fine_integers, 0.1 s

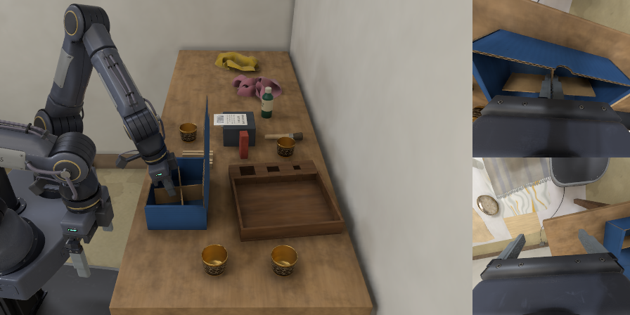R 367 -253 150, 0 0 -100, 0 100 0, 110. L 437 58 47, 25 8 -97, -29 96 0, 2. Base. Camera 698 -771 772, -8 81 -58, 99 11 2
36675,-25315,15046,1,-31395,-14,11000,43710,5848,4694,-4254,28532,561,216,0,0,0

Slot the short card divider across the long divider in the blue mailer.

36665,-25313,15051,1,-31401,-8,11000,43793,5706,4531,-4249,28529,562,41,12,2,-4
